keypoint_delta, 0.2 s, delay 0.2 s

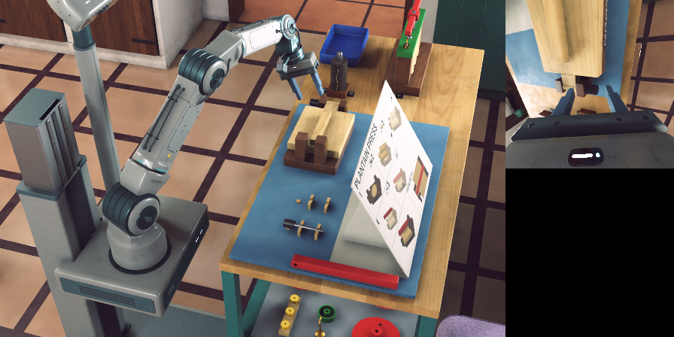R 120 1300 1816, 37 92 -12, -89 39 25, 58. Base. Camera 1398, -2 66 75, 100 4 0

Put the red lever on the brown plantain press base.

R465453425492511523482500485 B500500500
